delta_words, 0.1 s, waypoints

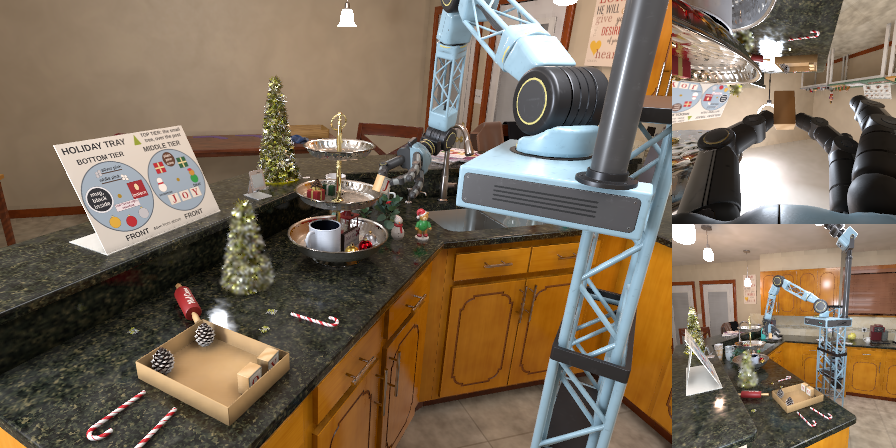R 170 362 1372, -68 37 -63, 68 0 -73, 25, tips 0 -24 175, 30 94 176, 0 24 178, -30 95 177. Base. Camera 681, 1 35 94, 100 -1 0

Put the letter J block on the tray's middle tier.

R left 21 down 3 away 28 tipnear 1 cw 1 tipleft 2 close 15t500508498i500500500m500488496r500500500 B500500500
